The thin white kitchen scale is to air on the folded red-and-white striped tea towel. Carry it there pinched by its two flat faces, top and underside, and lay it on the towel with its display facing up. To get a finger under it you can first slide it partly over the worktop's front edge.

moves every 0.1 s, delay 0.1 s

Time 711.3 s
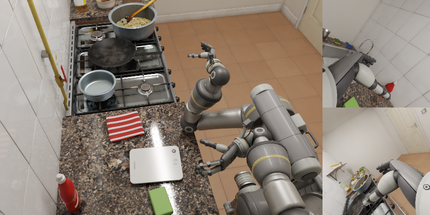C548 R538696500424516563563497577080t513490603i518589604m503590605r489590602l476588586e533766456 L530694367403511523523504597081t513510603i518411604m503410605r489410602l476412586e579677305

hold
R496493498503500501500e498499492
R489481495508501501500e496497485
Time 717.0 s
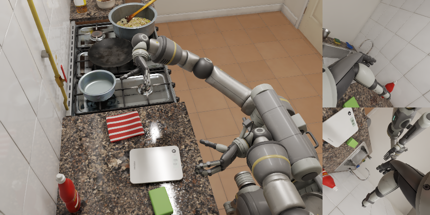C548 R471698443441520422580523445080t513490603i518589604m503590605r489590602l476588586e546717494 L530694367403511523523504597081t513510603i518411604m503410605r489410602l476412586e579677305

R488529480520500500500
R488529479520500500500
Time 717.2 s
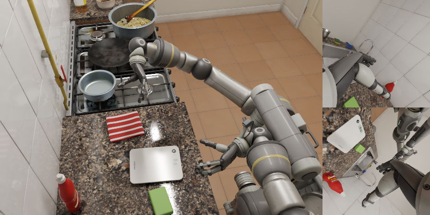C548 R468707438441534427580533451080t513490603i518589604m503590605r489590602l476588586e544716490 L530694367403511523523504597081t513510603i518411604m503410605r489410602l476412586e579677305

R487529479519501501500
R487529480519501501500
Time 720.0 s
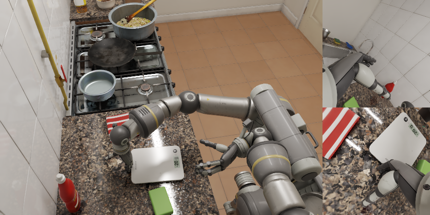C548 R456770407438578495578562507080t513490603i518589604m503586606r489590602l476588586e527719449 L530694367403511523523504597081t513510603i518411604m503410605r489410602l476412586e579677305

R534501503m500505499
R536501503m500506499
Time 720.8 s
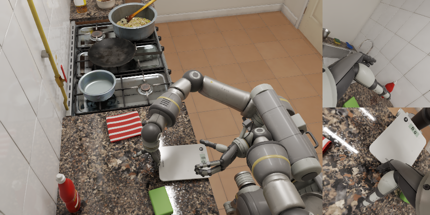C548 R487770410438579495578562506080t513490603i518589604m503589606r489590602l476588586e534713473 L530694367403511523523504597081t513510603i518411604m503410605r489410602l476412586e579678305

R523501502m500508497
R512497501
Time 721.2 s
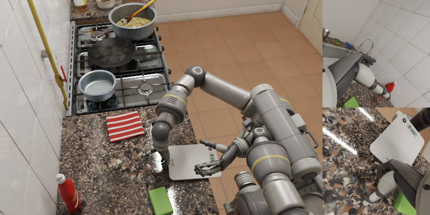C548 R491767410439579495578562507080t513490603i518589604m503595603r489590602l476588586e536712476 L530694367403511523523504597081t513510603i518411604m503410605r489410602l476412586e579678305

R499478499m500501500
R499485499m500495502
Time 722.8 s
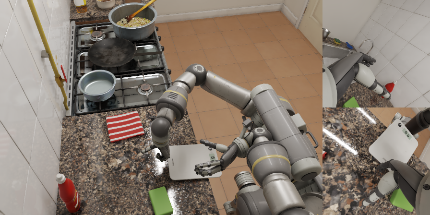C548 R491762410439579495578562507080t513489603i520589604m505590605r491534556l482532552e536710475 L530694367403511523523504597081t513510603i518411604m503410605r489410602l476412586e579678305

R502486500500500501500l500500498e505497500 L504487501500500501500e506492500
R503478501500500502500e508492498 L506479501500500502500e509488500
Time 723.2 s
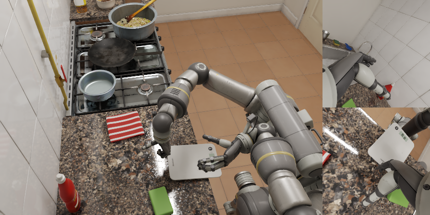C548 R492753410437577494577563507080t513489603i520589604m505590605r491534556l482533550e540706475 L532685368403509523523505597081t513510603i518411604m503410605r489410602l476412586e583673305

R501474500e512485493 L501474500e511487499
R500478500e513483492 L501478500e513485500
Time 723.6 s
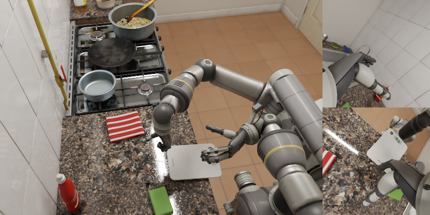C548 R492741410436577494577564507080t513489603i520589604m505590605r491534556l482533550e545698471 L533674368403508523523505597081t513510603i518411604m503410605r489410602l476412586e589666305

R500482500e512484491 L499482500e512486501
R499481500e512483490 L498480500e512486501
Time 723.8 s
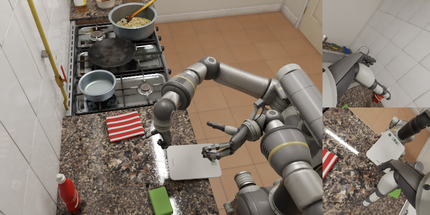C548 R492737410437577494577564507080t513489603i520589604m505590605r491534556l482533550e548695469 L533670368403508523523505597081t513510603i518411604m503410605r489410602l476412586e591663305

R500481500e512482489 L499481500e512486501
R500482500e512483489 L499482499e511486501
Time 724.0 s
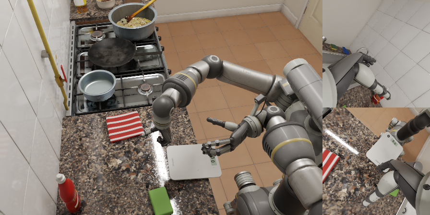C548 R492733410437577494577564507080t513489603i520589604m505590605r491534556l482533550e551691467 L533665368403508523523505597081t513510603i518411604m503410605r489410602l476412586e594660305

R499482500500500499500e512483487 L497481499500500499500e510486501
R498482500e511483486 L496480499e509486501
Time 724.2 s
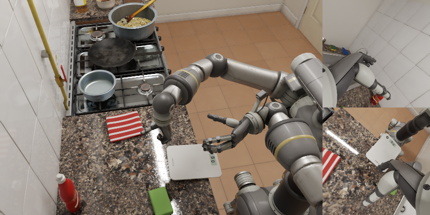C548 R492727410437578494577563507080t513489603i520589604m505590605r491534556l482533550e553687464 L532660368403509523523505597081t513510603i518411604m503410605r489410602l476412586e596656306

R498483500e511484486 L496482499500500499500e508488502
R499488499500500499500e510485486 L496487500e506490501
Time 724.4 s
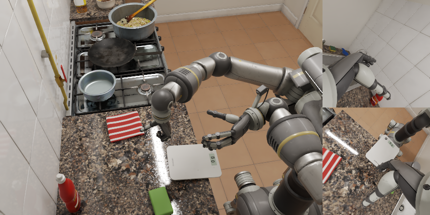C548 R492725410437578494577563507080t513489603i520589604m505590605r491534556l482533550e556683461 L531657367403510522523505597081t513510603i518411604m503410605r489410602l476412586e598654306

R499494499e508489487 L496492500500500499500e503494501
R498500500501500499500e504498492 L496499499e499502500
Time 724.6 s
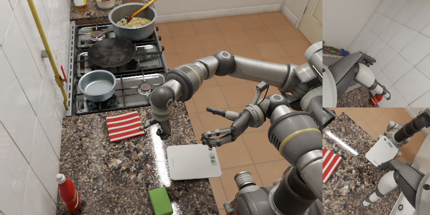C548 R492723410438578494578562507080t513489603i520589604m505590605r491534556l482533550e558681458 L530655367403510522523504597081t513510603i518411604m503410605r489410602l476412586e599652306

R498502500 L497502500500500499500e498503500
L498501500e499502499
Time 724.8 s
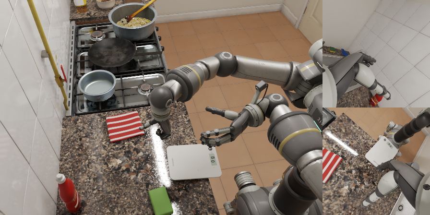C548 R491725410439579495579561507080t513489603i520589604m505590605r491534556l482533550e558682457 L529656367403511522523504597081t513510603i518411604m503410605r489410602l476412586e598653306

Le500500500
hold
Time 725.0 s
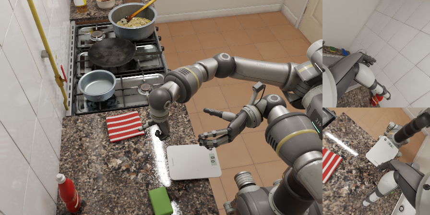C548 R491724410439579495579561507080t513489603i520589604m505590605r491533556l482533550e558681457 L529656367403511522523504597081t513510603i518411604m503410605r489410602l476412586e598653306

R503499500t500501500i500496501m500499500
R509505500500501504500t500504501i500493501m500495500
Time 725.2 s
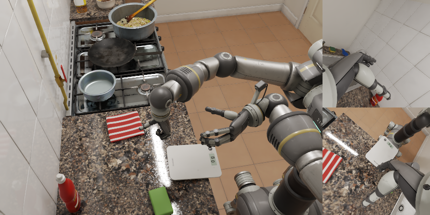C548 R492724410438578495578562507080t513490603i520587605m505590605r491533556l482533550e558681457 L530656367403511522523504597081t513510603i518411604m503410605r489410602l476412586e598653306

R520511502500503508500t500507501i500490501m500492500
R533516504500504512500t500510501i500490500m500489500
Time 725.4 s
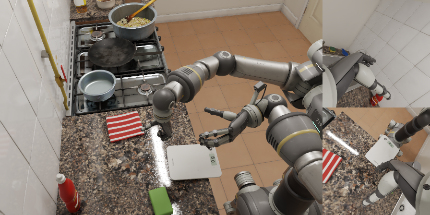C548 R497727411432573497573568505075t513495604i520580606m505584605r491533556l482533550e559682464 L530656367403511522523504597081t513510603i518411604m503410605r489410602l476412586e598653306

R542520503500504514500t500511500i500490500m500489500
R546523502500504515500t500511500i500489500m500489500
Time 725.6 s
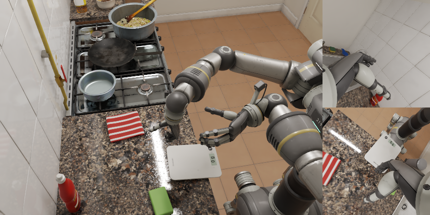C548 R504730411426567499567574504064t513500605i520575605m505579605r491533556l482533550e561683473 L530655367403511522523504597081t513510603i518411604m503410605r489410602l476412586e598653306

R546524501500505516500t500511500i500489500m500489500
R546524501501505515500t500507500i500496500m500489500
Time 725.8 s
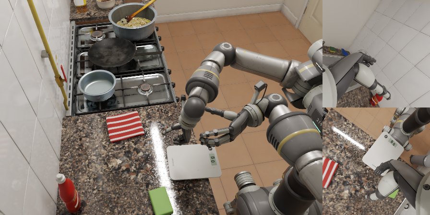C548 R513735412418558502558582502051t513506604i520569606m505572605r491533556l482533550e563685479 L530656367403511522523504597081t513510603i518411604m503410605r489410602l476412586e598653306

R546523501501505514500t500506500i500496500m500495500
R545523499500504514500t500504500m500496500
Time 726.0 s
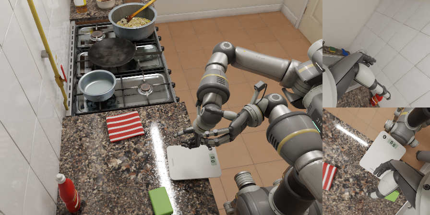C548 R523740412413548506548588501044t513510604i520567605m505566605r491533556l482533550e564687481 L530656367403511522523504597081t513510603i518411604m503410605r489410602l476412586e598653306

R545524498500504513500t500502500i500499500m500499500e497512495
R545523497500504513500t501518497i500491498m500490498r500500498l500500499e494514487
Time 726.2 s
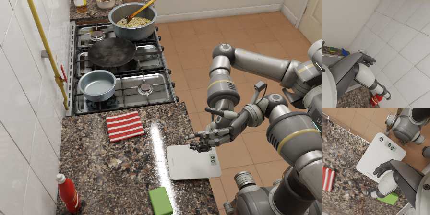C548 R533745412408539508539592499041t513512604i520565606m505565605r491534556l482533550e563690481 L530656367403511522523504597081t513510603i518411604m503410605r489410602l476412586e598653306

R545523497500504512500t500501500i500499500m500499500r500501500l500501500e492519480
R545523496500504511500t500499500l501500500e491523473
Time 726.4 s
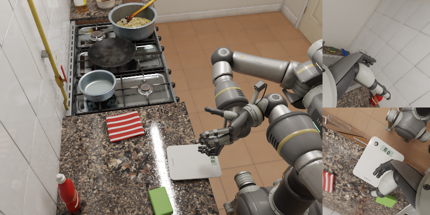C548 R543750411405530511530595498027t513521603i520560605m505560604r491534555l482533550e562694477 L530656367403511522523504597081t513510603i518411604m503410605r489410602l476412586e598653306

R544522495501504511500r500500501l500500501e490522464
R544522494501504511500e489514451
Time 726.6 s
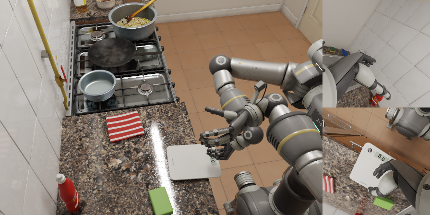C548 R555755410403520514520598498037t513514604i520564605m505564605r492534556l482533550e560699469 L530655367403511522523504597081t513510603i518411604m503410605r489410602l476412586e598653306

R543522494500503510500e491513443
R536518495500503508500e495514449
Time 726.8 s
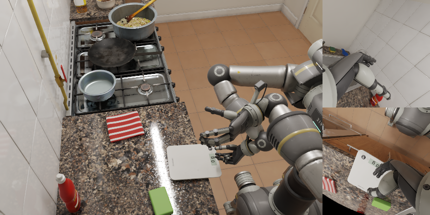C548 R564760408402513516513599498038t513514604i520564605m505564605r492534556l482533550e557702457 L530656367403511522523504597081t513510603i518411604m503410605r489410602l476412586e598653306

R526514497500502506500e499512459
R514508499500501504500e500506476
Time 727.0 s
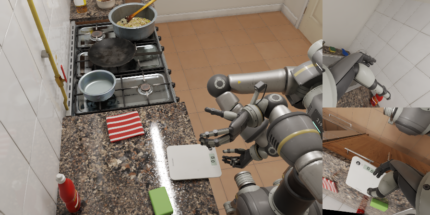C548 R568762408402509517509600498038t513514604i520564605m505564605r492534556l482533550e557704448 L530656367403511522523504597081t513510603i518411604m503410605r489410602l476412586e598653306

R505503500500501501500e500502491
R500500500e500499499
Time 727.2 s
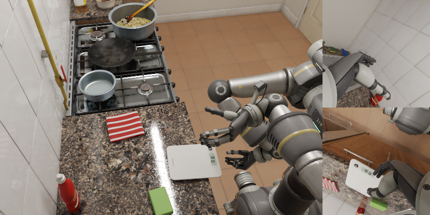C548 R569763408402508518508600498038t513514604i520564605m505564605r492534556l482533550e557705445 L530655367403511522523504597081t513510603i518411604m503410605r489410602l476412586e598653306

hold
R500500500
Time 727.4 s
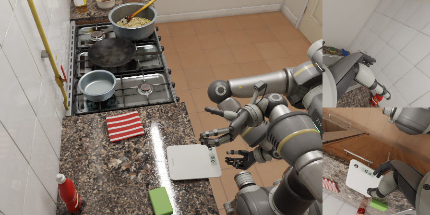C548 R569762408402508518508600498038t513514604i520564605m505564605r492534556l482533550e557705445 L530655367403511522523504597081t513510603i518411604m503410605r489410602l476412586e598653306

R501509500
R501521500
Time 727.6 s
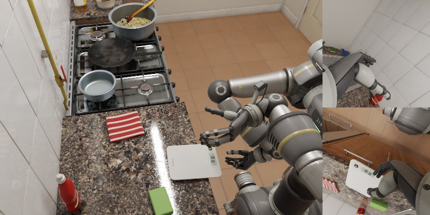C548 R569764408402508518508600498038t513514604i520564605m505564605r492534556l482533550e557706445 L530655367403511522523504597081t513510603i518411604m503410605r489410602l476412586e598653306

R501529500
R501531500501500499500t500501500i500498500m500499500
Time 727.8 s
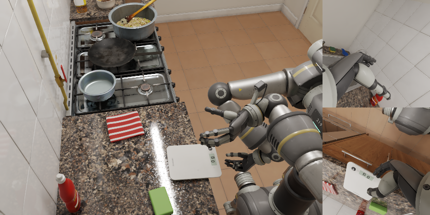C548 R570770408402508518508600498038t513514604i520564605m505564605r492534556l482533550e558710444 L530656367403511522523504597081t513510603i518411604m503410605r489410602l476412586e598653306

R496528501t500505500i500495500m500496500
R488521503m500495500
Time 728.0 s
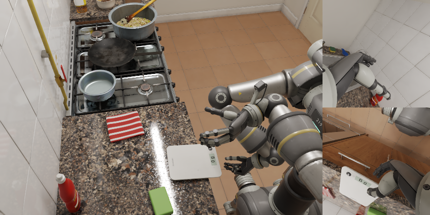C548 R569777408402509518509600499035t513515604i520562606m505563605r492534556l482533550e559714444 L530656367403511522523504597081t513510603i518411604m503410605r489410602l476412586e598653306

R482512504t500503500i500498500m500499500e499494507 L500500500
R478505504t501518496i499491498m500492498r500500498l501500498e497487509
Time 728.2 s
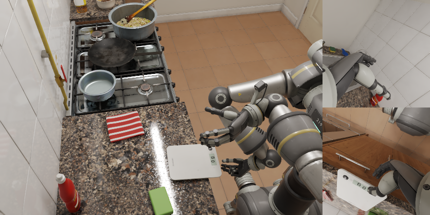C548 R565780409402509518509600499029t513518604i520560605m505560605r492534556l482533550e559713446 L530655367403511522523504597081t513510603i518411604m503410605r489410602l476412586e598653306

R478501504t500501500i500499500m500499500r500500499l501500500
R481500504t500509498i500495499m500495499l500500499
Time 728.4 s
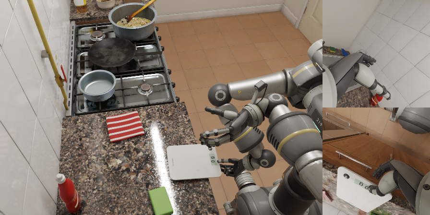C548 R559780410402509518509600499021t513523604i519556605m505557604r492534555l482533550e558710448 L530655367403511522523504597081t513510603i518411604m503410605r489410602l476412586e598653306

R487500502t499495501i501504501m500502501r500500501l500500501
Rt499495501
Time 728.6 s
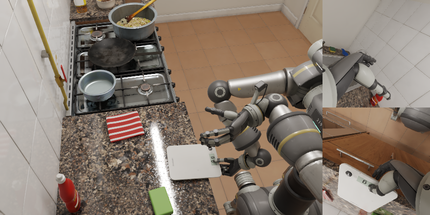C548 R557780410402509518509600499020t513523603i519555605m505557604r492534555l482533550e558709450 L530656367403511522523504597081t513510603i518411604m503410605r489410602l476412586e598653306

Rt499494502
Rt500499501i500499500m500500501
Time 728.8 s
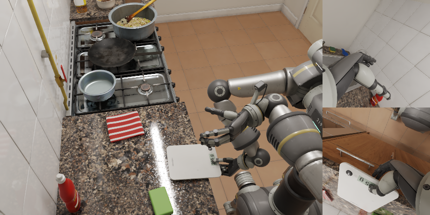C548 R557780410402509518509600499027t512519605i520559605m505558605r492534555l482533550e558709450 L530656367403511522523504597081t513510603i518411604m503410605r489410602l476412586e598653306

Rt500505500i500494500m500496500
Rt501508499m500495500
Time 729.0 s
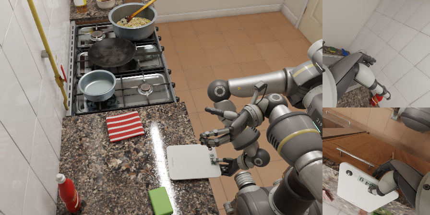C548 R557780410402509518509600499025t512520605i520557605m505558606r492534555l482533550e558709450 L530656367403511522523504597081t513510603i518411604m503410605r489410602l476412586e598653306

Rt500507500i500494500m500494500
Rt500503500i500494500m500495500
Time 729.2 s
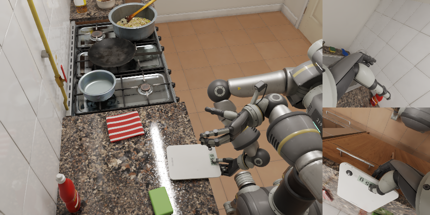C548 R557780410402509518509600499017t512523605i520552606m505553605r492534555l482533550e558709450 L530655367403511522523504597081t513510603i518411604m503410605r489410602l476412586e598653306

Rt500500499i500494500m500495500
Ri500494500m500494500
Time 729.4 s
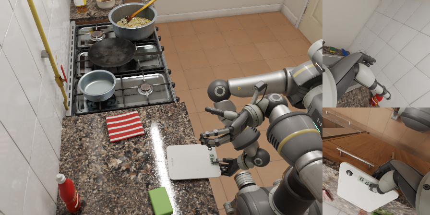C548 R557780410402509518509600499014t512523605i520549606m505551605r492534556l482533550e558709450 L530655367403511522523504597081t513510603i518411604m503410605r489410602l476412586e598653306

Ri500494500m500495500
Ri500498500m500494500
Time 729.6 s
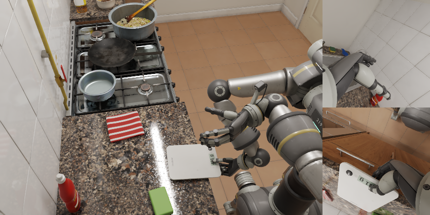C548 R557780410402509518509600499012t512522604i521547606m505547606r492534556l482533550e558709450 L530656367403511522523504597081t513510603i518411604m503410605r489410602l476412586e598653306

Rm500494499
Rt502517496i497490496m499493496r500500499l500500499
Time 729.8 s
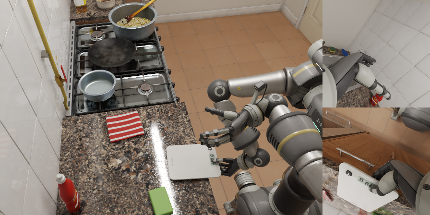C548 R557780410402509518509600499012t512522604i520547606m506546606r492534556l482533550e558709450 L530656367403511522523504597081t513510603i518411604m503410605r489410602l476412586e598653306

Rt504536484i495480490m498484489r500500498l500500498
Rt508548468i493472483m498477482r500500497l501500498
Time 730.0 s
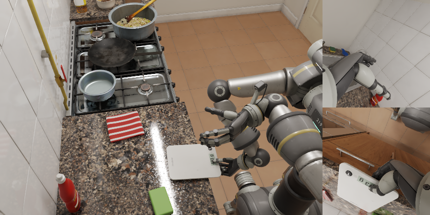C548 R557780410402509518509600499008t512525604i520545606m505545605r492534554l482533549e558709450 L530655367403511522523504597081t513510603i518411604m503410605r489410602l476412586e598653306

Rt508547467l501500498
Ri492471483m497475482r500500498l501501498
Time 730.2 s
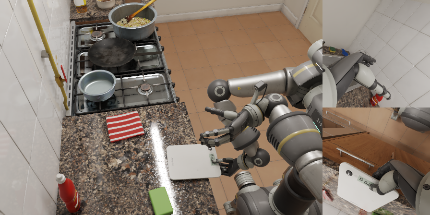C548 R557780410402509518509600499007t513526604i520545606m505545605r492534553l482533548e558709450 L530655367403511522523504597081t513510603i518411604m503410605r489410602l476412586e598653306

Rt508546467r500500498
Ri492471482r500500498l500500498
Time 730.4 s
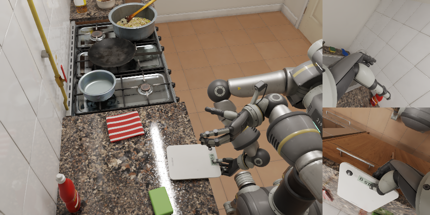C548 R557780410402509518509600499007t513526604i520545606m505545605r492534552l483534547e558709450 L530655367403511522523504597081t513510603i518411604m503410605r489410602l476412586e598653306

R500499501
R499492501500500501500r500500498l500500498
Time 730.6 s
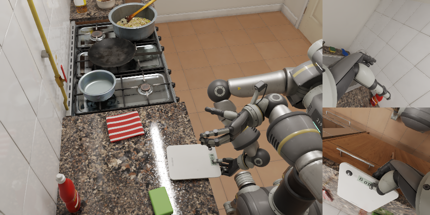C548 R557780410402509518509600498007t513526604i520545606m505545605r492533551l482533546e558709450 L530656367403511522523504597081t513510603i518411604m503410605r489410602l476412586e598653306

R498482500500500502500
R498473500501500503500
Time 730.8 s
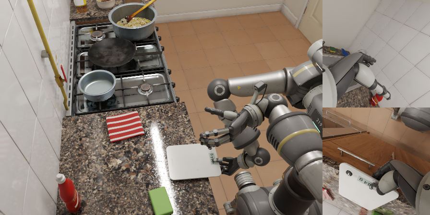C548 R557776410402508518508600498007t512525604i520545606m505545605r492533550l482533545e557706451 L530656367403511522523504597081t513510603i518411604m503410605r489410602l476412586e598653306

R498469501501499504500t508547466r500501498l500501498e497479501
R497467501501499504500e498477501
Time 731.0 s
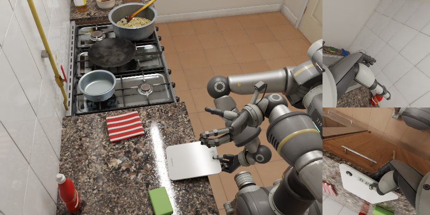C548 R556768411402505517505600499007t511524604i520543606m506545605r492534549l482534544e557702451 L530656367403511522523504597081t513510603i518411604m503410605r489410602l476412586e598653306

R494467502501500505500i492474484e499478504
R488472507e501478511
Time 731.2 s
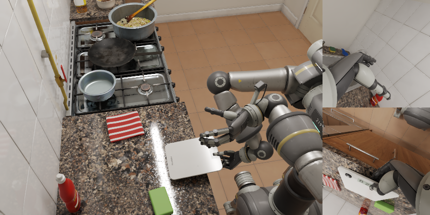C548 R555762411402504517504600500007t511524604i520543605m506545605r492534548l482534543e556697453 L530655367403511522523504597081t513510603i518411604m503410605r489410602l476412586e598653306

R480478512500501504500t510548466r500501499l500501499e502477519
R471486518e504479527
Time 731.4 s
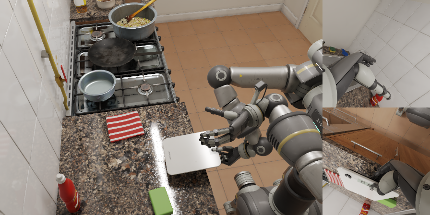C548 R551758414402502518502600500007t510524604i520543605m506545605r492535548l482535543e557692457 L530655367403511522523504597081t513510603i518411604m503410605r489410602l476412586e598653306

R464494522500501503500e506482532
R460498524500502502500e508486532
